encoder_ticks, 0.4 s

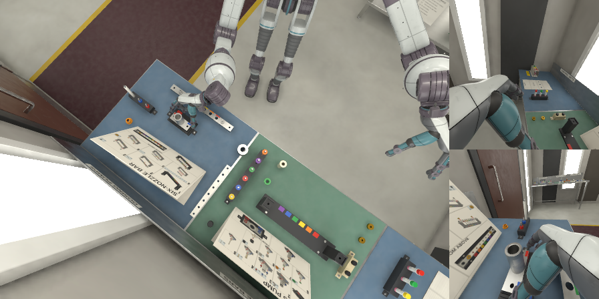R joints 30 10 -8 104 -38 -105 119, 685 -381 901, 55 -23 -80, -41 -91 -2, 83, tips 21 -12 152, 21 127 153, 9 55 93. L joints 53 48 -9 113 19 -101 97, 744 484 1238, 62 -16 -77, -26 -97 0, 119, tips 21 14 152, 30 -130 154, 6 -130 154. Torso joints 531. Base. Camera 990 -75 2014, -18 -6 -98, -25 97 -1
2395,2166,1954,3232,1615,849,3399,83,21,-12,152,21,127,153,9,55,93,2647,2592,1946,3339,2268,901,3155,119,21,14,152,30,-130,154,6,-130,154,531,0,0,2048

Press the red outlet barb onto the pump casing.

2311,2193,1972,3411,1666,804,3241,54,21,8,153,21,105,154,9,55,93,2646,2593,1946,3339,2268,901,3155,119,21,14,151,30,-130,154,6,-130,154,531,0,0,2048
